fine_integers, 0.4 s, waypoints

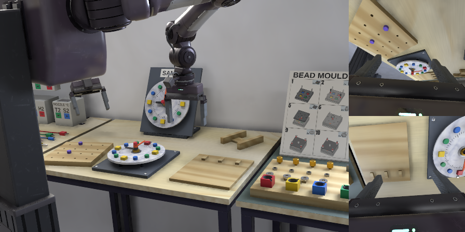R 426 -83 162, 0 0 -100, -32 95 1, 110. L 369 379 144, -14 -53 -84, 97 -26 0, 110. Base. Camera -530 -1083 571, 65 71 -27, 73 -68 -7
42628,-8343,16208,5154,-30959,-80,10960,36864,37869,14439,21545,16588,-6418,10974,0,0,0

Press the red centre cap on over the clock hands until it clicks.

43020,-8946,16249,5158,-30962,-36,11000,36875,37919,14407,21546,16586,-6425,10974,8,5,2
